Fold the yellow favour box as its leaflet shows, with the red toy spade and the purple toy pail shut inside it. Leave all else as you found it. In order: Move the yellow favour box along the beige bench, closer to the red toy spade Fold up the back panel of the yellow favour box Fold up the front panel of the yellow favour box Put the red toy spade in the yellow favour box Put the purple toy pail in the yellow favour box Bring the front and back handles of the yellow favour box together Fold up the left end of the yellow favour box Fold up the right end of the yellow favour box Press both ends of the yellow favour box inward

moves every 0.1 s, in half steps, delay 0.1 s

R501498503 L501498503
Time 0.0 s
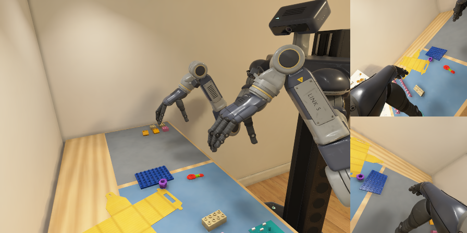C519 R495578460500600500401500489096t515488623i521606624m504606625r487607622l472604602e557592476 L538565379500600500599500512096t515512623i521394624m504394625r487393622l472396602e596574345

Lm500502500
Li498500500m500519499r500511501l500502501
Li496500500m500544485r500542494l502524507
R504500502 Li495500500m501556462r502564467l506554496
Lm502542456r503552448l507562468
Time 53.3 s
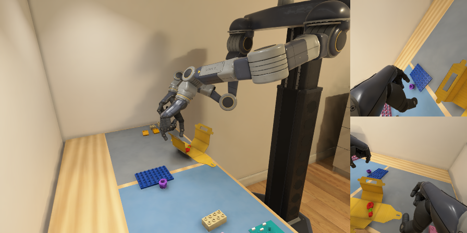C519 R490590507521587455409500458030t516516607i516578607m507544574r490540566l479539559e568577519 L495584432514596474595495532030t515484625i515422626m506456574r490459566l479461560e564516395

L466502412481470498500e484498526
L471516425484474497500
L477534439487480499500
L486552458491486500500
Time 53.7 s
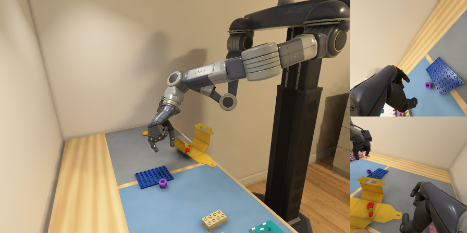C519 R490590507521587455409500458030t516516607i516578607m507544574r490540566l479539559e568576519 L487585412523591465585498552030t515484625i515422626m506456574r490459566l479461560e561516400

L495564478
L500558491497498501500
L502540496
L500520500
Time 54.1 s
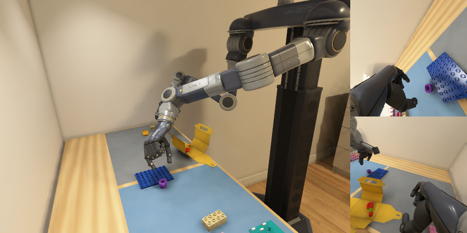C519 R490590507521587455409500458030t516516607i516578607m507544574r490540566l479539559e568576519 L485598406527589463581500558030t515484625i515422626m506456574r490459566l479461560e559523406

L502508501500500500500
hold
hold
hold
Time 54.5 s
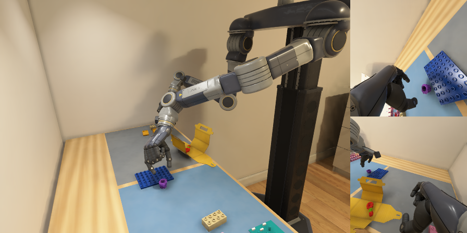C519 R490590507521587455409500458030t516516607i516578607m507544574r490540566l479539559e568576519 L485601406527589463581500558030t515484625i515422626m506456574r490459566l479461560e559525407

hold
hold
L503498499
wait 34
L503500499
L503512499
L505526498e497510512
L505532498e498512514
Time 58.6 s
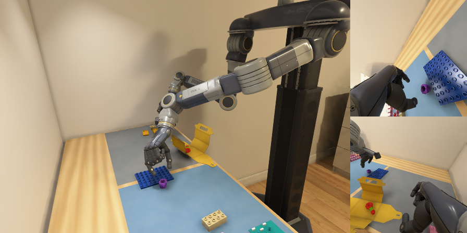C519 R490590507521587455409500458030t516516607i516578607m507544574r490540566l479539559e568576519 L485603406527589463581500558030t515484625i515422626m506456574r490459566l479461560e559526407

L505532498
L505532498
L504532500
L502534501
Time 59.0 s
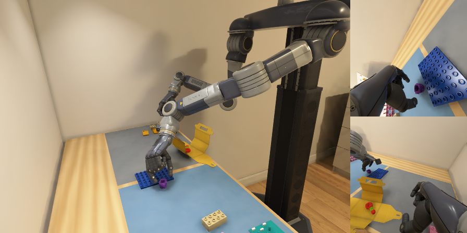C519 R490590507521587455409500458030t516516607i516578607m507544574r490540566l479539559e568576519 L486610405527589463581500558030t515484625i515422626m506456574r490459566l479461560e559529410

L503530499
L503518499
L503504499
hold
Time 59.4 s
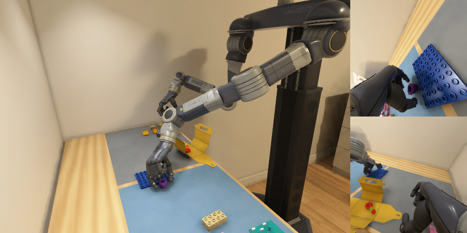C519 R490590507521587455409500458030t516516607i516578607m507544574r490540566l479539559e568576519 L486616405527589463581500558030t515484625i515422626m506456574r490459566l479461560e559533414

Lt500494500i500505500
Lt500486500i500513500
Li500513500
Lt500498499i500503499
Lt500498499i500503499m500500499l500500499
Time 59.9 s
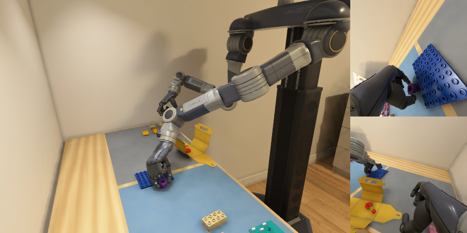C519 R490590507521587455409500458030t516516607i516578607m507544574r490540566l479539559e568576519 L486616405527589463581500558014t515473625i515433626m506456574r490459566l479461560e559533414

Lt500500499m499500500l500501500
Lt500498500i500504500l500500499
Lm500500499r500500499
hold
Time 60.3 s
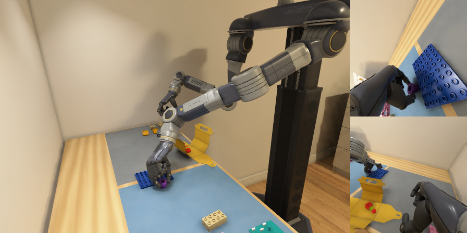C519 R490590507521587455409500458030t516516607i516578607m507544574r490540566l479539559e568576519 L486616405527589463581500558012t515472624i515435625m506456574r490459566l478461559e559533414

hold
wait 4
L503480499
L503460499
L503448499l501500499
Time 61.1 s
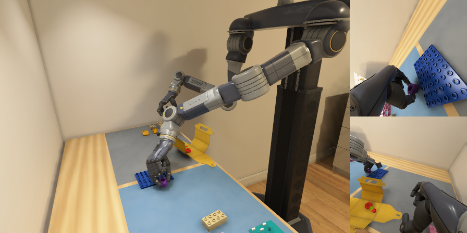C519 R490590507521587455409500458030t516516607i516578607m507544574r490540566l479539559e568576519 L486614405527589463581500558012t515472624i515436625m506456573r490459565l478461559e559532413

L504442502e497466477
L504438502e497462477
L504436500502500501500e501468474
L509442504505500502500e508470468
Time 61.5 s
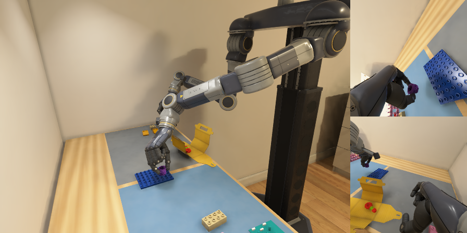C519 R490590507521587455409500458030t516516607i516578607m507544574r490540566l479539559e568577519 L486602405526589463581500558012t515473624i515436625m506456573r490459565l479461558e559525406

L516452509508500506500e511474466
L524466515514500508500e518484460
L530476520520500514500e530490450
L538486526527500519500
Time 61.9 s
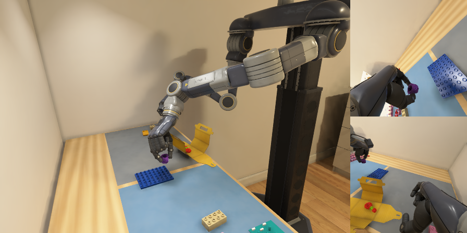C519 R490590507521587455409500458030t516516607i516578607m507544574r490540566l479539559e568576519 L489591408521593471582500558012t515473624i515436625m506456573r490459565l479461558e562519398

L544492529530500520500
L546496530531500519500
L543498531531500519500e553518452
L542498533530500520500e555520457
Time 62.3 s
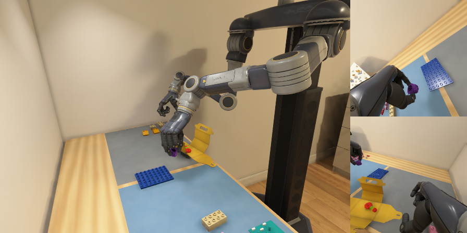C519 R490590507521587455409500458030t516516607i516578607m507544574r490540566l479539559e568576519 L498590416506600492582500558012t515473624i515436625m506456573r490459565l479461558e573521385

L545498532530502520500e560526461
L545498532530502520500
L545500532530500520500
L545500532530500520500
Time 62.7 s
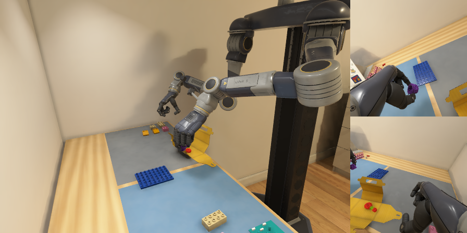C519 R490590507521587455409500458030t516516607i516578607m507544574r490540566l479539559e568576519 L506589424489598515582500557012t515473624i515436625m506456573r490459565l479461558e587526376

L545500532530502520500
L544500533530502520500e577542489
L544500533530500520500
L543500531530500520500
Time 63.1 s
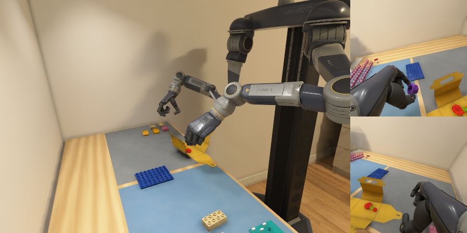C519 R490590507521587455409500458030t516516607i516578607m507544574r490540566l479539559e568576519 L515589432474589537582500557012t515473624i515436625m506456573r490459565l479461558e604536372

L543502531530502520500
L544502533530502520500
L541504534528500520500e586544528
L533510535526500516500e572540535
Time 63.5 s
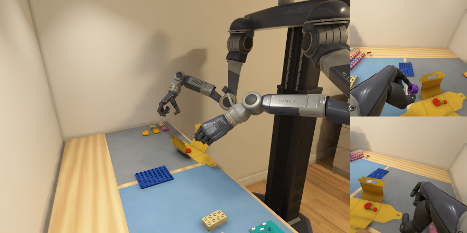C519 R490590507521587455409500458030t516516607i516578607m507544574r490540566l479539559e568576519 L524589439461574556582500557012t515473624i515436625m506456573r490459565l479461558e624548376

L525516536522502514500
L515524533517502512500
L505530533514500508500
L497534531509500504500
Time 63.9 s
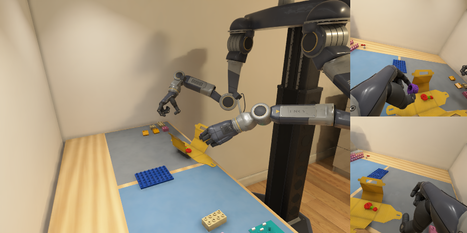C519 R490590507521587455409500458030t516516607i516578607m507544574r490540566l479539559e568576519 L527592447455560566583501556012t515473624i515436625m506456573r490459565l479461558e638557385

L492534527
L492526518
L496516509
L498506504
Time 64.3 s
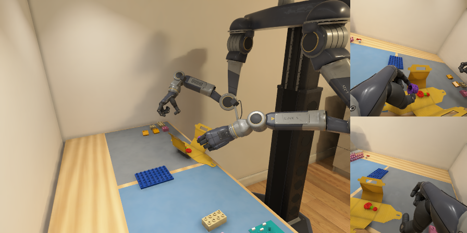C519 R490590507521587455409500458030t516516607i516578607m507544574r490540566l479539559e568576519 L525599452454558568583500556012t515473624i515436625m506456573r490459565l479461558e639564393

hold
hold
hold
hold
hold
hold
hold
hold
hold
L502500501
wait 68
L492526514495500498500
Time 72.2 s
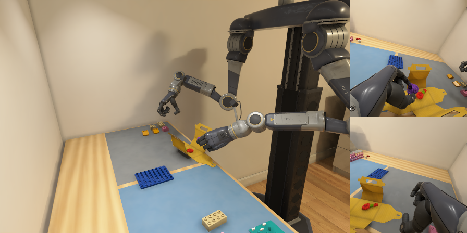C519 R490590507521587455409500458030t516516607i516578607m507544574r490540566l479539559e568576519 L525599452454558567583500556012t515473624i515436625m506456573r490459565l479461558e639564394

L483552527491502496500
L480556528492502494500
L483546523494500495500
L489534519495500498500
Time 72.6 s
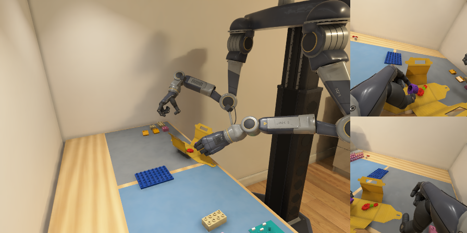C519 R490590507521587455409500458030t516516607i516578607m507544574r490540566l479539559e568576519 L523607456456561566583500556012t515473624i515436625m506456573r490459565l479461558e634569400

L493524515
L495520511
L495518511
L498510508
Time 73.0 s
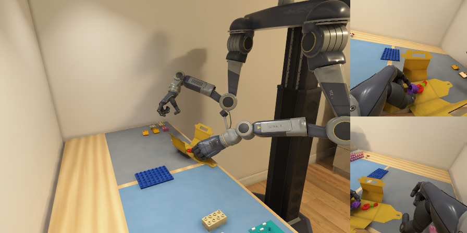C519 R490590507521587455409500458030t516516607i516578607m507544574r490540566l479539559e568576519 L520615460457564564583500555012t515473624i515436625m506456573r490459565l479461558e632572406

L501502503
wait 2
Li500501500
Lt500504500i500495500l500500501
Lt500509500i500489500m500500501r500500501
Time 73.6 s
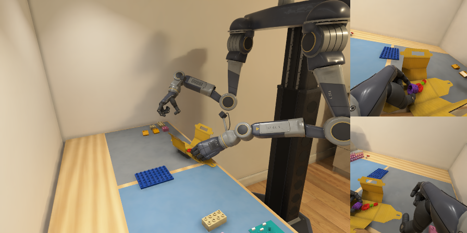C519 R490590507521587455409500458030t516516607i516578607m507544574r490540566l479539559e568576519 L519616461457564564583500555012t515473624i515436625m506456573r490459565l479461558e632573407

Lt500511500i500488500m500500502l500500502
Lt500508500
hold
hold
